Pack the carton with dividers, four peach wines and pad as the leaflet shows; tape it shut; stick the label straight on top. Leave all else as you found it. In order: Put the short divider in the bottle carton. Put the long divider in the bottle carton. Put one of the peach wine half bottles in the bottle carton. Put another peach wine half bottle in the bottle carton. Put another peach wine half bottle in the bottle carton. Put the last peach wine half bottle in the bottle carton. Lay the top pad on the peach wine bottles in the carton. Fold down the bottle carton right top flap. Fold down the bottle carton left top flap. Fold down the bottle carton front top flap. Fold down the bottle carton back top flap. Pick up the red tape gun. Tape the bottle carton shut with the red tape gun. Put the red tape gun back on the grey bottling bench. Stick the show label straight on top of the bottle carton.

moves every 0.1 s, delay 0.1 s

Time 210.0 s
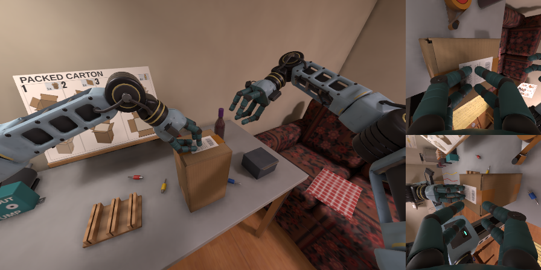C535 R530550345427558464552582525030t519477631i519523631m481523631r481477631e591539294 L493565327556578527571438534004t519510631i519490631m481490631r481509631e401546273 E490535

L512505505
L515506507
L516506507
L516506507
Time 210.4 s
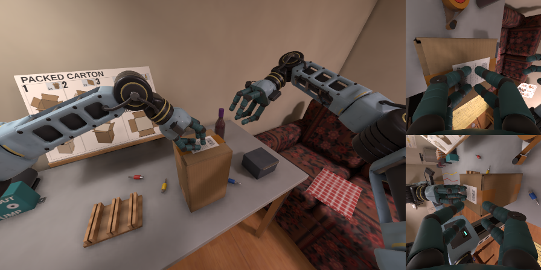C535 R530550346427558465552582525030t519477631i519523631m481523631r481477631e591539295 L497565329556579527571438534004t519510631i519489631m481490631r481509631e405545275 E490535

L516506507
L516506507i500492503m500490503
L517506507
L517506508
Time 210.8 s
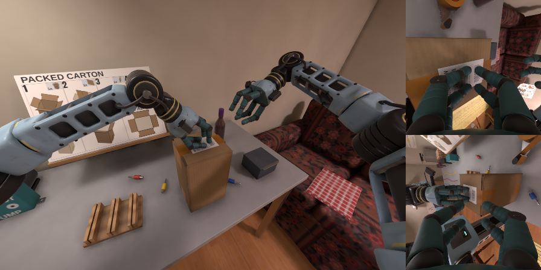C535 R530550346427558465552582525030t519477631i519523631m481523631r481477631e591539295 L501565331556579526571438534004t519510631i519489631m481490631r481509631e410545278 E490535

L517505508
L516505507m500490503
L515505506
L513505505i500492503
